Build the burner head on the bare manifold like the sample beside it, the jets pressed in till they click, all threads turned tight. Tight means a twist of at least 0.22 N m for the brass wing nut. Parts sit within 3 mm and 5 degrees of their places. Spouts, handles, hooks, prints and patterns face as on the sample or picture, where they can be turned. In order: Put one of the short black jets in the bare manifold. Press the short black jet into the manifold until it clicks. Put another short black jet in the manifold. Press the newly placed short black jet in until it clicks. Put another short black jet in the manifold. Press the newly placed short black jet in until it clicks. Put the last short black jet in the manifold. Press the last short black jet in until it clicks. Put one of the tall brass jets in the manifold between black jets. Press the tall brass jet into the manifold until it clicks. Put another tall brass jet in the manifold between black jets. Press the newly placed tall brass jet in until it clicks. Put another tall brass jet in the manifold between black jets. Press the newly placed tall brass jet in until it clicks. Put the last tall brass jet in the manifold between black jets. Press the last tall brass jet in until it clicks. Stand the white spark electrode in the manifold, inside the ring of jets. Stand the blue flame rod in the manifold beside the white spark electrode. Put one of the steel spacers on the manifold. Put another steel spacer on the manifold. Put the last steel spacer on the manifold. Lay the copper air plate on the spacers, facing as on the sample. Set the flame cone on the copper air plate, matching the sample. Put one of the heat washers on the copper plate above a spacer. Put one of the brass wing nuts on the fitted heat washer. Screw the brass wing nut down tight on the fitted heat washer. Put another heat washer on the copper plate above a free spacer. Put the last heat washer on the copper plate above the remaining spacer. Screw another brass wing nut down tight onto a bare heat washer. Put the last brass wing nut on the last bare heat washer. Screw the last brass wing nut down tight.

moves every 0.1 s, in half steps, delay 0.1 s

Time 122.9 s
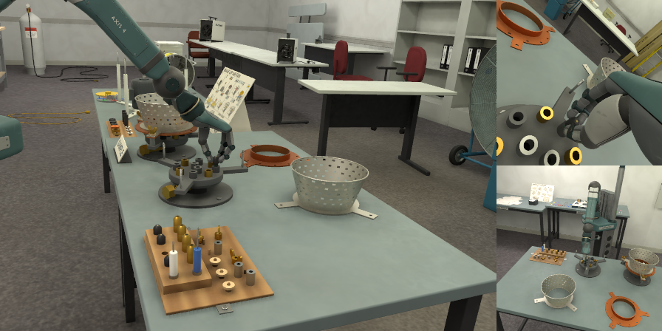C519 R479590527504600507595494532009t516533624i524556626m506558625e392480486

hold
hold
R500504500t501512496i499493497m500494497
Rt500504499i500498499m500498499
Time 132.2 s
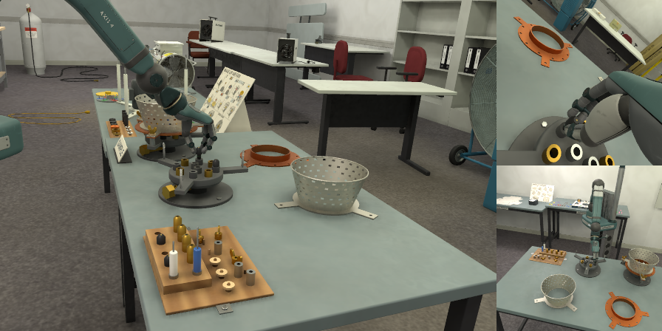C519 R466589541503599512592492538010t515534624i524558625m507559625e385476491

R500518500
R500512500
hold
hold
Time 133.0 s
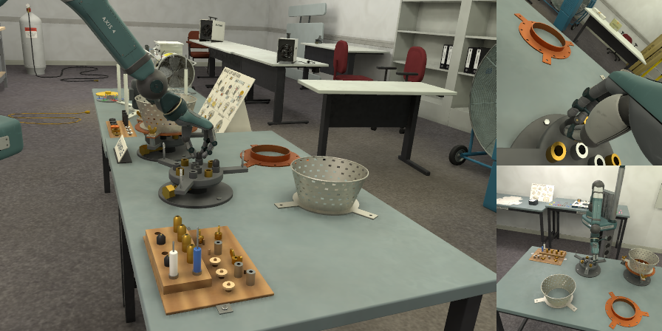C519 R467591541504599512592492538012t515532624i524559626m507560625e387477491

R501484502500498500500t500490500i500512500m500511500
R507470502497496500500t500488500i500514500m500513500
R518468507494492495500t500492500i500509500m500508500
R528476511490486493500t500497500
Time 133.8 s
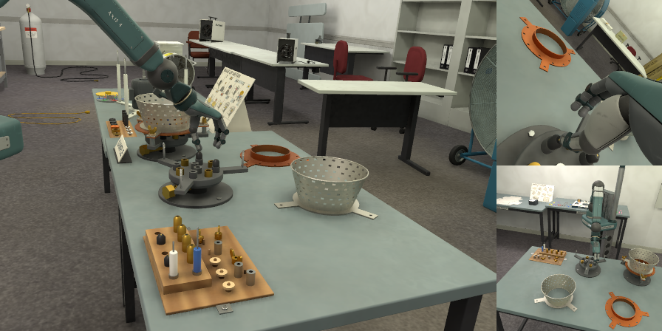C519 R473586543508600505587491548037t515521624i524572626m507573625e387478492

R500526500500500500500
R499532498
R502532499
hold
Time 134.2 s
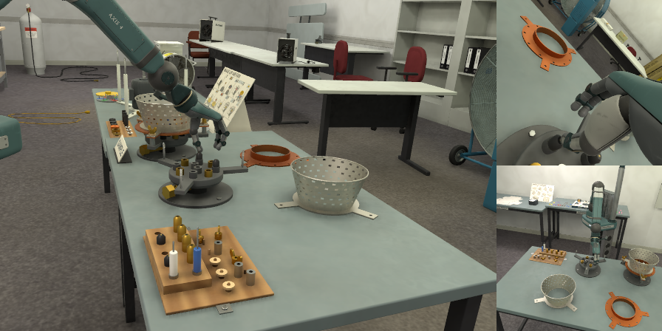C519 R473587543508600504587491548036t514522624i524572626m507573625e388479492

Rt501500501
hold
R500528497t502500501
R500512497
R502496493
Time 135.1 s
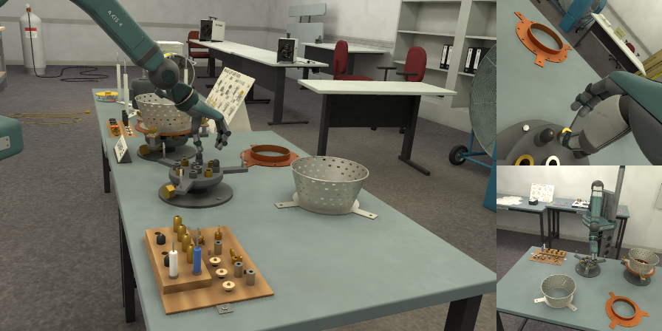C519 R474585536507600504590491543037t516521625i524572626m507573625e387476487

R520510399503522500500
R517512395501522502500
R510514396502522503500
R503516396502522503500
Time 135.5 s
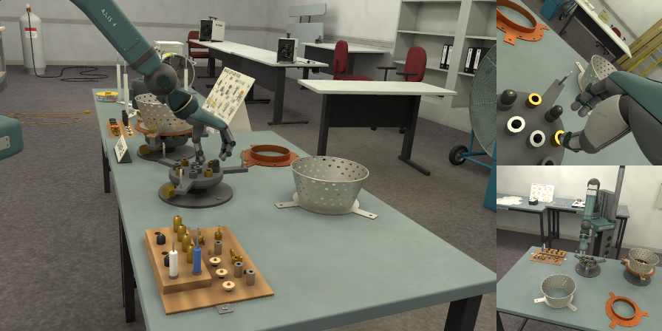C519 R478587515507600505596492528036t515521625i524572626m507573625e389474479

R495516392503522500500
R486514393503522500500
R480514395501522502500
R474516397501522502500
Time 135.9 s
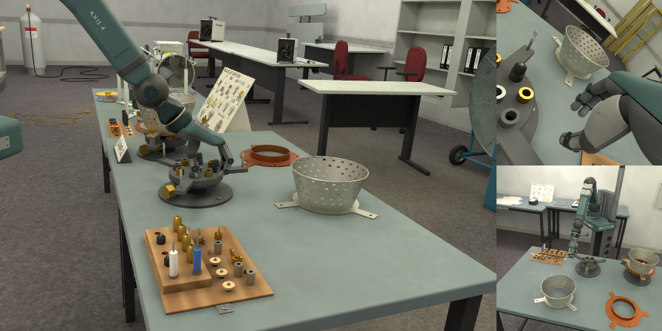C519 R476590493507600507599492511036t515521625i524572626m507573625e389472471

R467516398501522502500
R464514400503522500500
R462514401504524502500
R459516401502524503500
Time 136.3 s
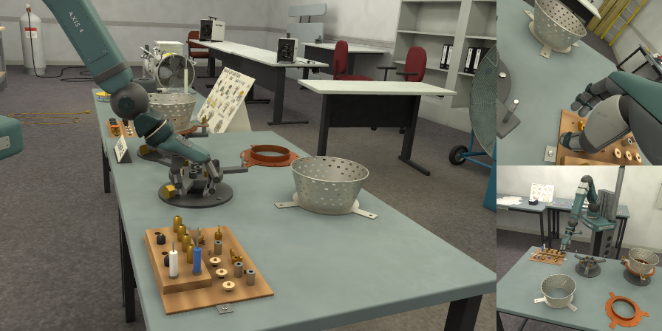C519 R469593472507599508600493495036t515521625i524572626m507573625e387470463

R456514403501522502500
R455514409503522500500
R464512427503518500500
R474508447501514502500
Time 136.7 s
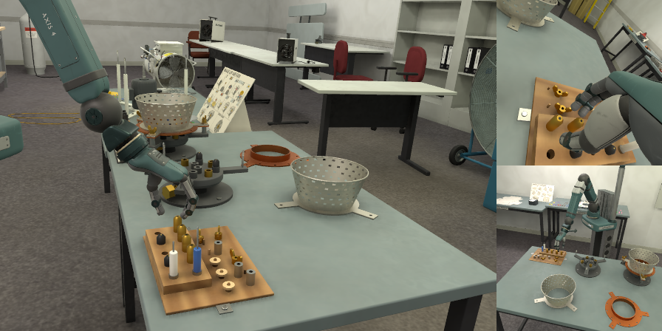C519 R460596453508599509597494477036t515521625i524572626m507573625e385469455

R486504471
hold
R499500496
hold
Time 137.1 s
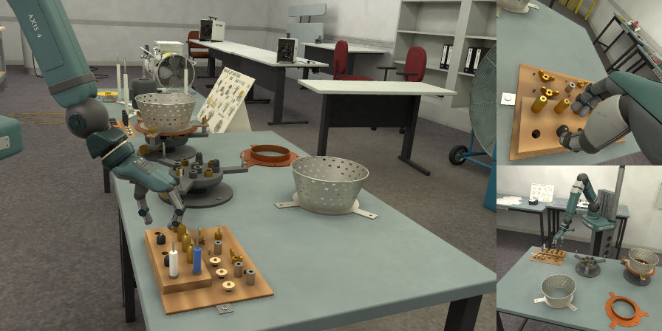C519 R458597448508599509596495473036t515521625i524572626m507573625e384469454

hold
hold
R500518500t500506500i500494500m500495500
R502536499
R502542499t500506500i500494500m500495500
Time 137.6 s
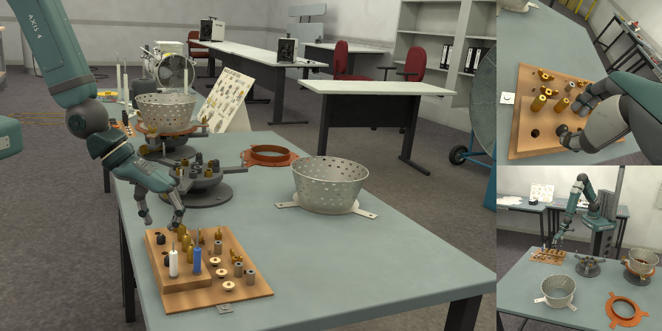C519 R458600448507599508596495473031t515524625i524569626m507570625e387471453

R500534500t500506500i500494500m500495500
R498520501t500505500i500494500m500495500
Rt500505500i500494500m500495500
Rt500505500i500494500m500495500
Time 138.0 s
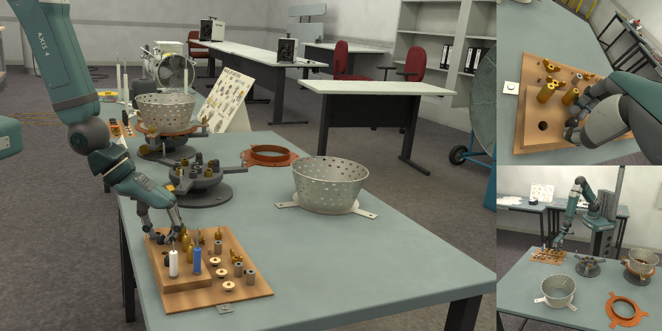C519 R458606448507599508596495473017t515531625i524562626m507564625e391474453

Rt500506500i500494500m500495500
Rt500501500i500499500m500497500
Rt500508497i499496498m499497498
Rt501515495i498493497m499494497
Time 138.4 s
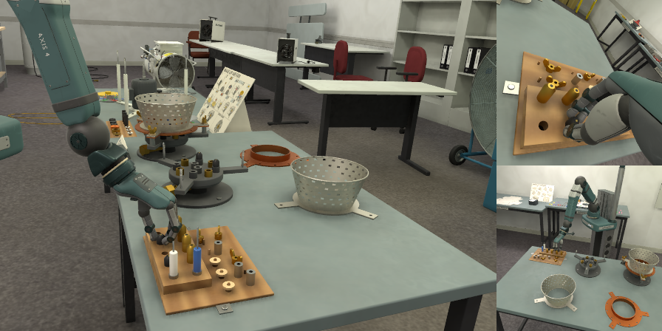C519 R458605448508599508596495473012t515533625i524559626m507561626e391474453

Rt502520492i498491496m499492496
Rt502519493
R502496499i498490496m500491496
R500476500i498490497
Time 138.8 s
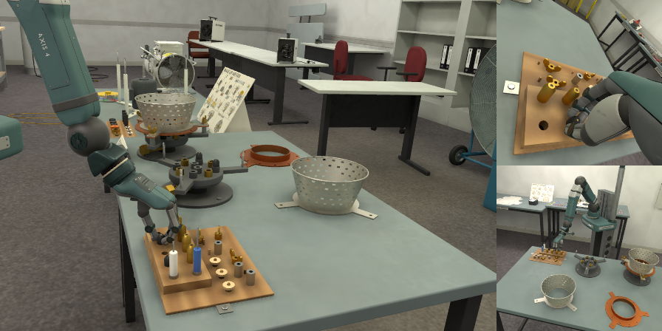C519 R458605448508599508596495473009t516535624i524558625m506560625e390474453

R504452505t501518494
R516438525500494500500
R532438546500490500500
R547454567500484500500
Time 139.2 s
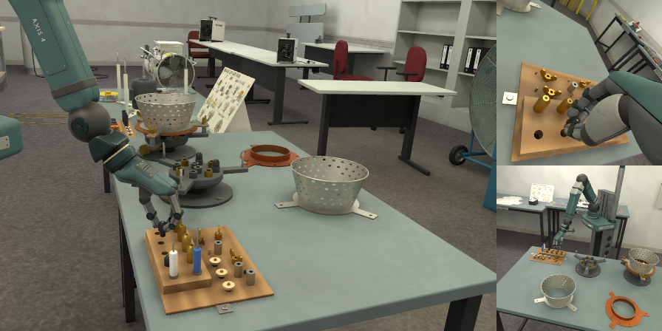C519 R460595451508599509597495476009t515535624i524558626m507560625e384468456

R556470583500482500500
R553482595500480500500
R541488604500480500500
R523488609502478499500
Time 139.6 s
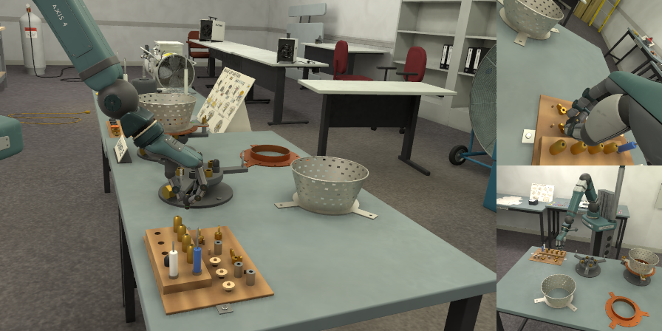C519 R471589469506599509599495490009t515535624i524558626m507560625e386469463

R509490613502478499500
R494490614502478499500
R484490613502478499500
R476488609500478500500
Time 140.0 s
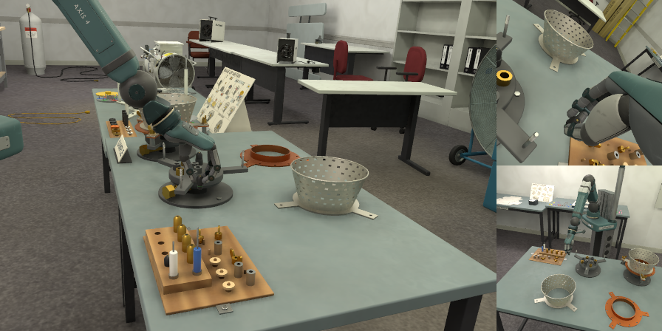C519 R472587493505599510600495506009t515535624i524558626m507560625e385469472

R471490603500480500500
R473492585500484500500
R478496561500488500500
R488498534
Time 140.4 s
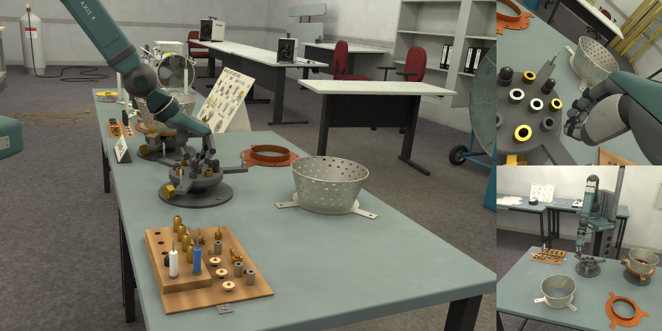C519 R467585512503599511598495520009t515535624i524558626m507560625e382469479

hold
R500498503
R500498503500500500500
R498500501
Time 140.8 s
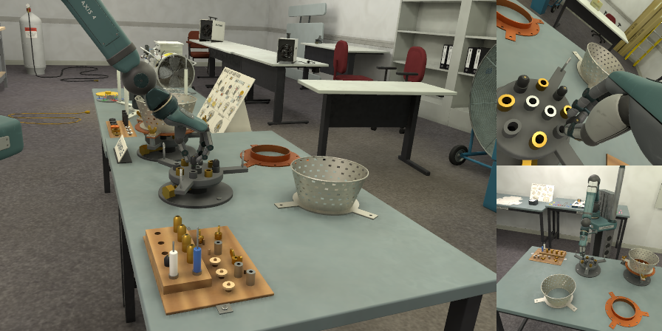C519 R466585514503599511598495521009t515535624i524558626m507560625e382469479

R498506501497496500500
R497510502494494499500
R498516504497494500500
R497520502
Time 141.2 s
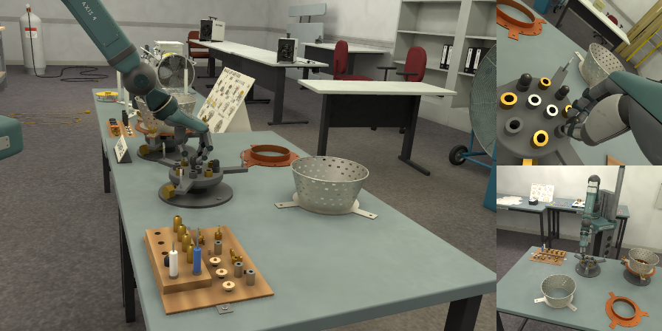C519 R465587515503600509597495524009t515535624i524558626m507560625e383470480

R498520501500500500500
R500518500
R500512500
hold
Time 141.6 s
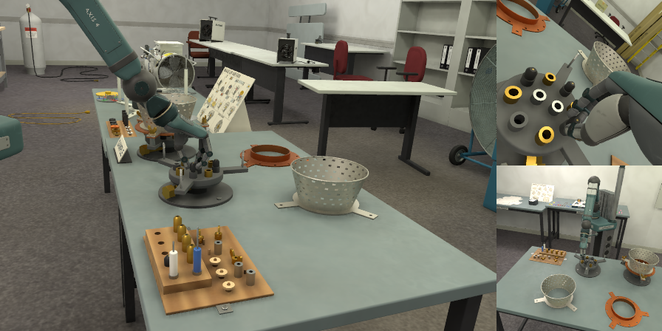C519 R465591515503600509597495525009t515535624i524558626m507560625e385472481

hold
R500504500t501514495i499493497m499493497
Rt500505499i500498499m500498499
R498502501t500499500i500501500m500501500
R500496500t500497500i499503500m500503500
R503484500t500495500i500505500m500505500
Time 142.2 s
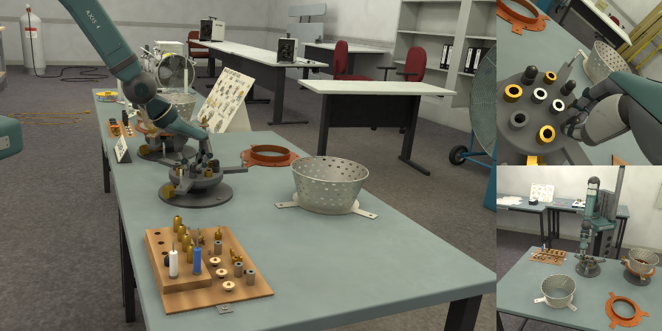C519 R465591515503600509597495525011t515534625i524558625m507561625e385472481

R506472501499498498500t500486500i500515500m500514500
R520470503495492494500t500489500i500512500m500510500
R532476506491488492500t500493500m500505500
R532488506492488493500m500499500
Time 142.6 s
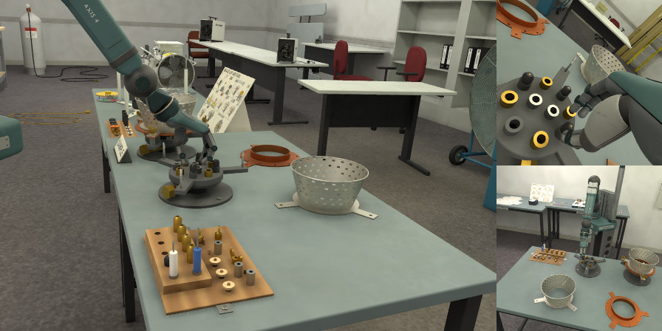C519 R468586516505600507596493528036t515522625i524572625m506573625e384470480

R524498505494492495500
R511512502
R503522500499498498500
R500526500
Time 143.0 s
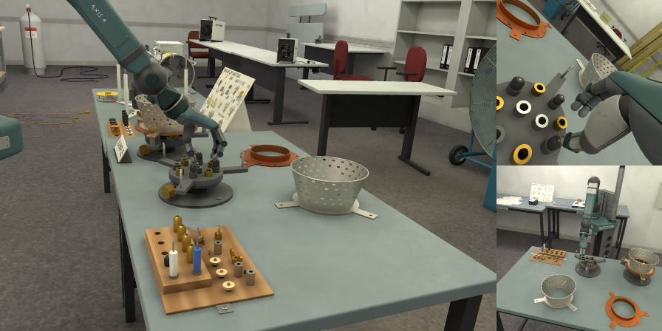C519 R473586516508600503594491533037t515520625i524573625m506572625e386472481

R500532500t500501500
R502532499
Rt501501500
Rt501502500
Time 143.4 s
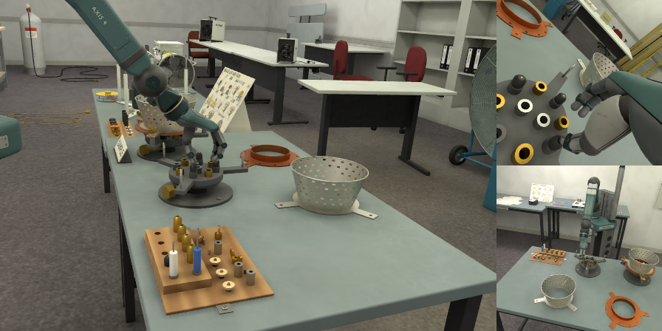C519 R472587516508600503594492534037t514520624i524573625m506572625e386473481

hold
R502526499t502502501
R502508499
R501488494
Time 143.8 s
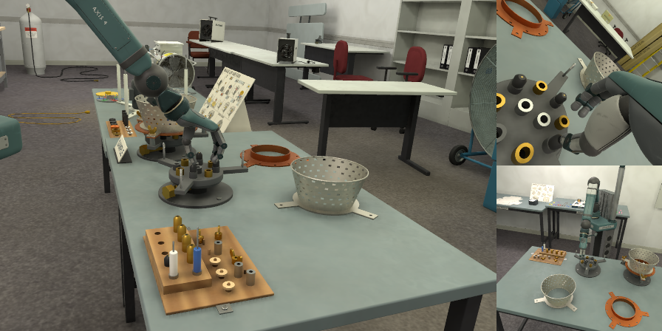C519 R472587516507600502594493534036t514521624i524573625m506572625e386473481

R499472476502506496500
R495462449503512498500
R492476422503518500500t499499500
R492494404503520500500
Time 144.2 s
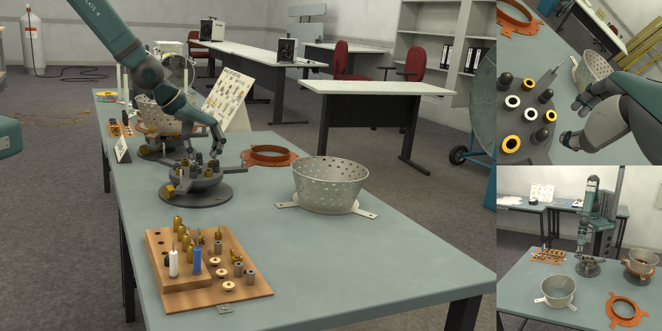C519 R472581507508600504596492527035t516522625i524573625m506572625e382468476

R493506396503524500500
R491512393504524502500
R491518393502524503500
R493522393504524502500
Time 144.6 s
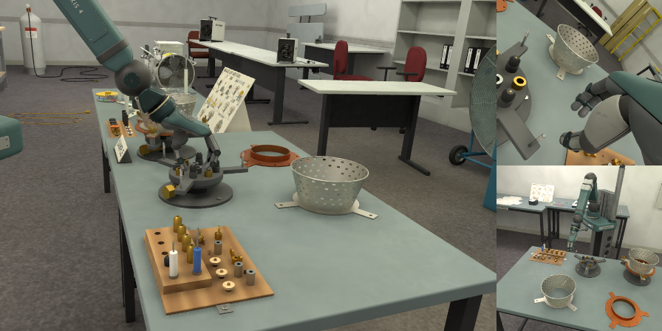C519 R470583485507600505599492509036t515522625i524573625m506572625e381466468

R492524394503526500500
R491524393503526500500
R491526393501526502500
R491526393501524502500
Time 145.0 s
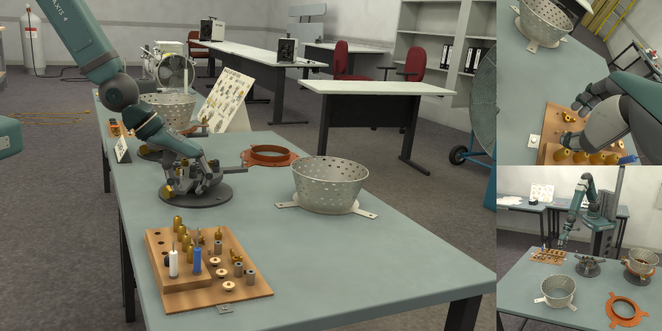C519 R468588463508600506599493490036t515522625i524573625m506572625e383467460

R491524393503526500500
R491524393503526500500
R490524396503526500500
R491524400503524500500
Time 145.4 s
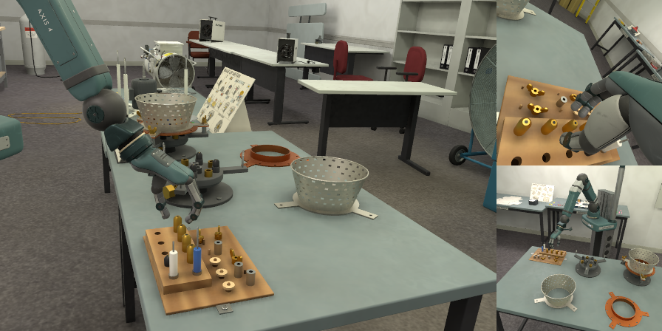C519 R466594442508599507595494471036t515522625i524573625m506572625e386470451

R492518419503520500500
R493512440500514500500
R495506466
R498502487
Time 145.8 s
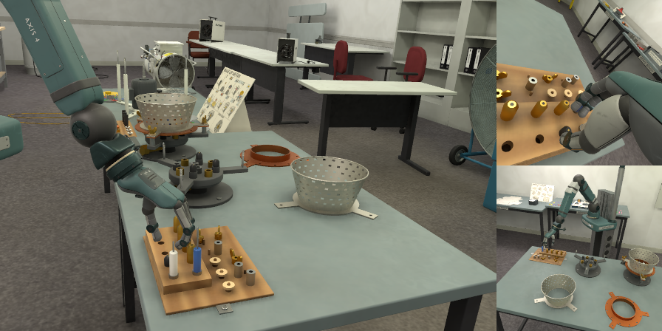C519 R465597429509599508592495461036t515522625i524573625m506572625e387472446

hold
R500500500500500500500
R500504500t500506500i500495500m500495500
R500518500
R500536497t500506500i500495500m500495500
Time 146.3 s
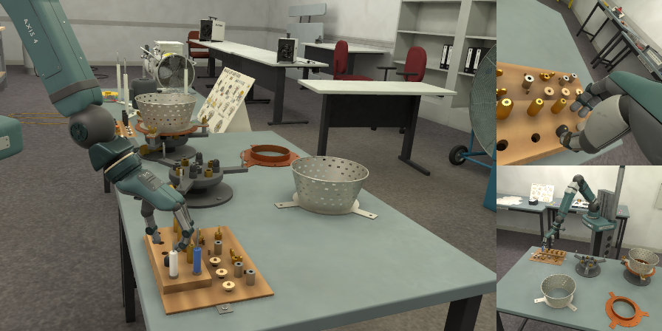C519 R465597429509599507592494461031t515524625i524570625m506569625e388473445

R500542497t500505500i500495500m500495500
R500534500t500505500i500495500m500495500
R500518500t500505500i500495500m500495500
R500506500t500505500i500495500m500495500
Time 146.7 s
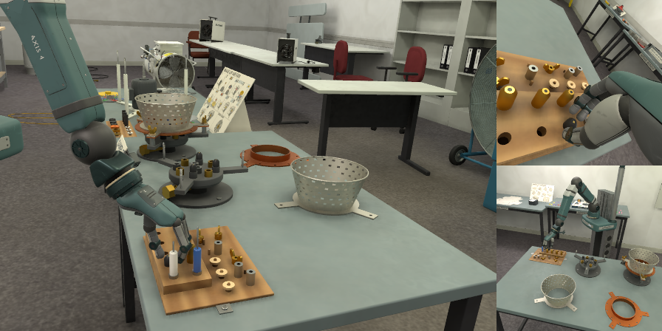C519 R465605428509599507592495461018t515531625i524564625m506563625e392478444

Rt500505500i500495500m500495500
Rt500500499i500495500m500499500
Rt500504498i500498499m500498499
Rt501512496i499496498m500495497
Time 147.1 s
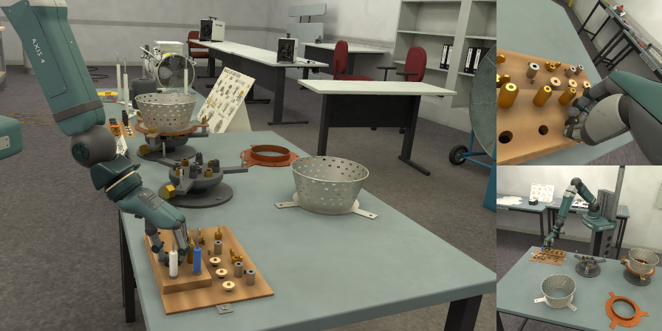C519 R465605428509599507592494461013t515532625i524559626m507560626e392478444

Rt501516495i499495498m499494497
hold
Rt501513496
R500496500m500493497
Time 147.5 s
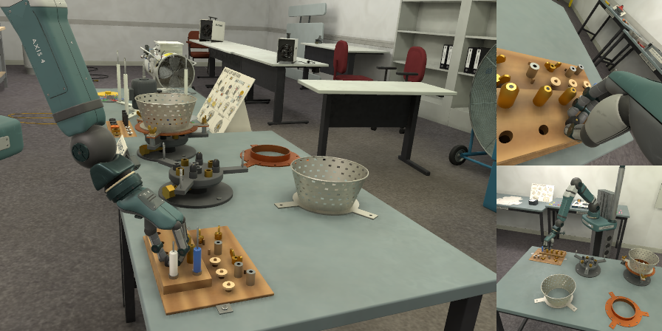C519 R465605428509599507592494461010t515535624i524559625m506560625e392478444

R500476500
R498454504
R490434520500496500500
R480424540500492500500
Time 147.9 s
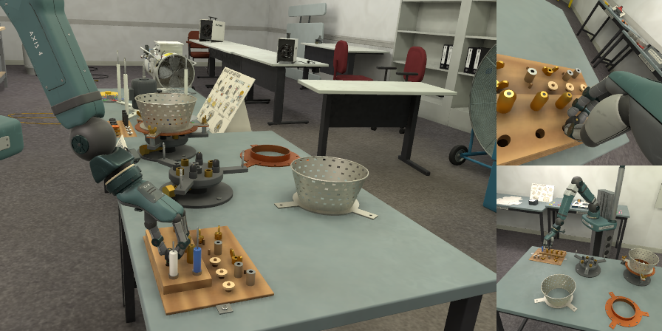C519 R465599429509599507592494461010t515535624i524559625m506560625e387472446

R469434565500488500500t501513496i498494498
R460454584501484502500t501515495i498493497m500492497
R456476595501482502500t501517494i498492497m500491496
R455490600501480502500
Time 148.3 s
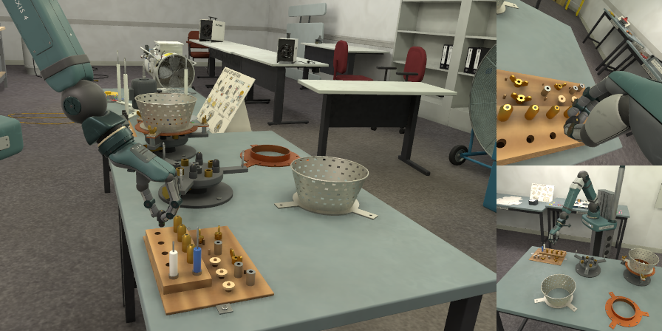C519 R458586443508599508595494470010t515535624i524559625m506560625e375462454

R460496604500478500500
R467498607500476500500
R476500609501474502500
R484500613501474502500
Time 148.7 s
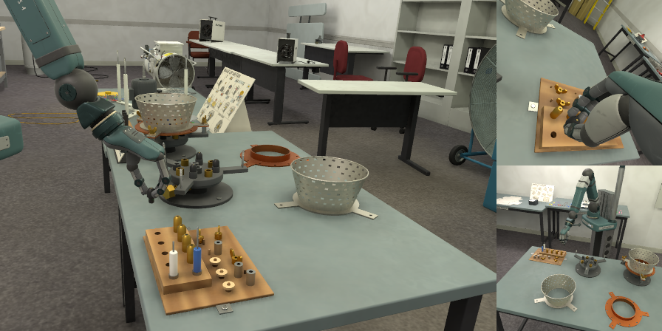C519 R450585462507599509599494484010t515535624i524559625m507560625e372460460

R493500615502474499500
R498500616502474499500
R504500616501474502500
R508500616501474502500
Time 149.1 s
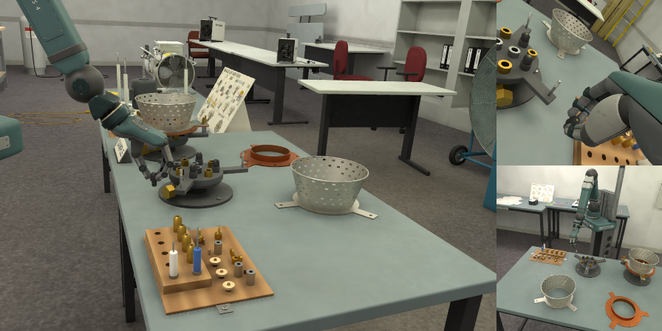C519 R448585488505599510600495506010t515535624i524559625m507560625e372460470

R511500616500476500500
R514500617502476499500
R517500614502478499500
R518498609502482499500
